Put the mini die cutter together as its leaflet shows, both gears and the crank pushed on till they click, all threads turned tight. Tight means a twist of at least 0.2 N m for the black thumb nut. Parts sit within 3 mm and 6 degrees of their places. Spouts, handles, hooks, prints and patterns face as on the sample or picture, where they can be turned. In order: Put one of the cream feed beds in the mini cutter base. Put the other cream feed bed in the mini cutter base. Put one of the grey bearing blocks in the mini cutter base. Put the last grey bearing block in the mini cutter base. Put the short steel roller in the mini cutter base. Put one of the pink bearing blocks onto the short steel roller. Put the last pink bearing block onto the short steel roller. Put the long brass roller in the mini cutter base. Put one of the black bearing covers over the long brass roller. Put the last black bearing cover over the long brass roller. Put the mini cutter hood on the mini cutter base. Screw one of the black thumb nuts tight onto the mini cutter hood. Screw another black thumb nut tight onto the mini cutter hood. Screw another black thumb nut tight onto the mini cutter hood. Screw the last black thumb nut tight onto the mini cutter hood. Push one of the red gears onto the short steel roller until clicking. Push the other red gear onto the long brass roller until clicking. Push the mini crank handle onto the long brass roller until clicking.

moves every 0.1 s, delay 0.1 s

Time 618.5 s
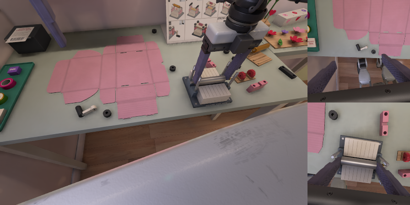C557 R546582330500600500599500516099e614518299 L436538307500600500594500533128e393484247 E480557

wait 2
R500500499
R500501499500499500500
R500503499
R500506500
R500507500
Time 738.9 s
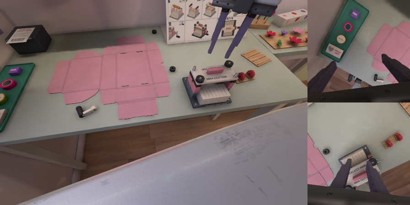C557 R548567343501600500592499461041e610519304 L386546324500600500565500576128e387495251 E480557

R479511509500458500500
R479512509500457500500e486499512
R480514509500457501500e486500511
R480516509500458501500e486503511
R481517509500458500500e486505511
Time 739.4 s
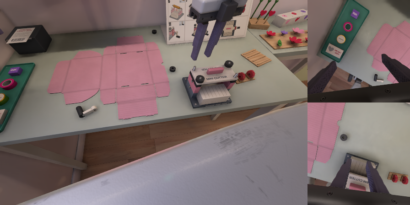C557 R537574348500600500592500540041e602519312 L386546324500600500565500576128e387494251 E481557

R481517508500458500500e487505510
R481517508500458501500
R481516509500458501500
R480516509501457501500
R480516508501458500500
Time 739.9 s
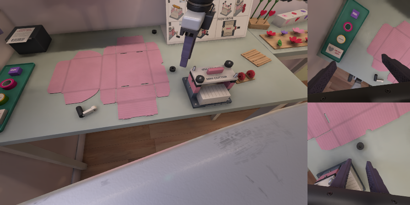C557 R526583353500600499535500594041e593522318 L386546324500600500565500576128e387495251 E480557

R482515508500461500500
R484514507500465500500
R489511505500474501500
R493507503500483501500e495500502
R496504502501492500500
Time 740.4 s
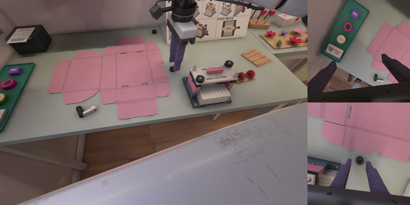C557 R518590356500600499473501596041e585526322 L386546324500600500565500576128e387495251 E481557

R498501501501498500500
R500500500
hold
hold
R500506499
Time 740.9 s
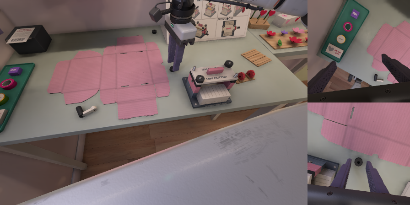C557 R517591357500600500469500595041e584525323 L386546324500600500565500576128e387495251 E480557

R501511499
R501512500499500500500
R501510500
R500506500
hold
